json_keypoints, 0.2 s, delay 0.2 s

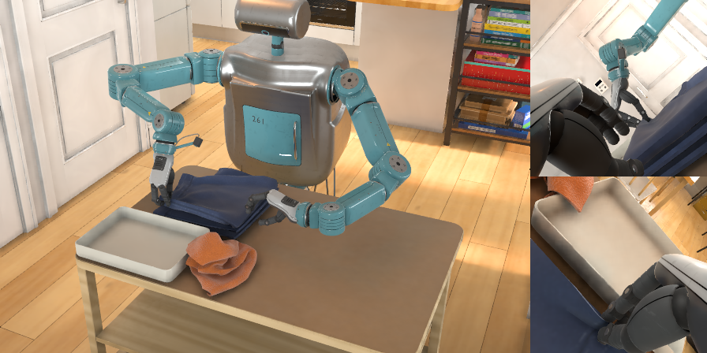R 559 -143 863, -16 -2 -99, 98 9 -16, 1, tips 15 35 125, 22 51 126, 3 52 126. L 539 133 875, 0 -75 -67, 0 67 -75, 30, tips 15 -24 124, 21 -69 125, 4 -69 126. Base. Camera 1949 810 1829, -80 -37 -47, -42 91 0
{"right": {"points": [578.2, -140.7, 981.0, 548.2, -143.5, 864.4, 569.3, -141.6, 860.9], "thumb": [15.3, 34.9, 125.2], "index": [21.7, 50.7, 125.8], "middle": [3.3, 52.1, 125.9]}, "left": {"points": [538.9, 222.3, 955.0, 539.0, 149.5, 856.4, 538.9, 116.2, 893.6], "thumb": [15.1, -24.3, 124.4], "index": [21.1, -69.1, 125.1], "middle": [3.9, -69.4, 125.6]}, "base": [0.0, 0.0, 0.000]}

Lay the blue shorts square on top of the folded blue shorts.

{"right": {"points": [584.8, -140.2, 973.1, 550.5, -143.4, 857.8, 570.0, -141.7, 853.6], "thumb": [16.2, 50.3, 120.3], "index": [20.2, 42.5, 122.4], "middle": [3.9, 46.9, 123.3]}, "left": {"points": [539.0, 222.3, 954.6, 539.0, 149.5, 856.0, 539.0, 116.2, 893.3], "thumb": [15.3, -23.8, 124.1], "index": [21.2, -69.0, 125.1], "middle": [3.9, -69.3, 125.6]}}
